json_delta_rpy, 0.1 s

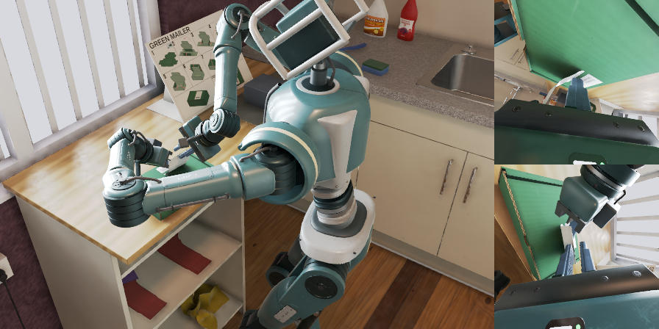R 385 61 1043, 73 -13 -67, 66 -12 74, 14. L 431 56 981, -17 -67 -73, 98 -8 -16, 0. Base. Camera -248 1047 1832, 33 -74 -59, -92 -40 -1

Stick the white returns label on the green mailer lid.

{"right": {"position": {"x": -0.2, "y": 0.0, "z": 1.1}}}
